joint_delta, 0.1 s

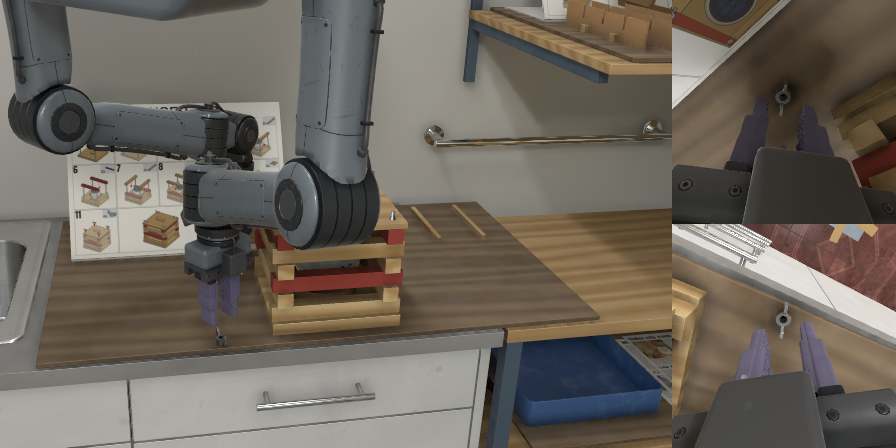R joints -11 9 -66 92 33 -79 132, 156 26 66, 0 0 -100, -99 15 0, 30. L joints -5 -1 -11 85 12 -81 -4, 388 184 67, 0 0 -100, -5 -100 0, 30. Torso joints 772. Base. Camera -700 -711 680, 79 49 -38, 54 -84 4

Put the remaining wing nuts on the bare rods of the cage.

L502496505497505496506500 B500500500
